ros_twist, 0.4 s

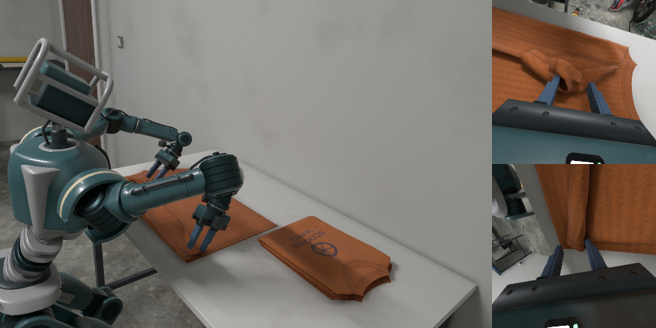R 317 -247 837, -51 0 -86, 86 -1 -51, 42. L 433 259 841, -71 1 -71, 1 100 1, 52. Base. Camera -230 -1034 1491, 63 69 -37, 76 -65 8

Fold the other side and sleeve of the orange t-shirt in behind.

right_twist: {linear: {x: 0.036, y: -0.002, z: 0.005}, angular: {x: -0.01, y: -0.34, z: 0.00}}
right_gripper: {position: 0.050}
left_twist: {linear: {x: 0.018, y: 0.001, z: 0.003}, angular: {x: 0.00, y: 0.00, z: 0.00}}
left_gripper: {position: 0.060}
cmd_vel: {linear: {x: 0.000, y: 0.000}, angular: {z: 0.000}}
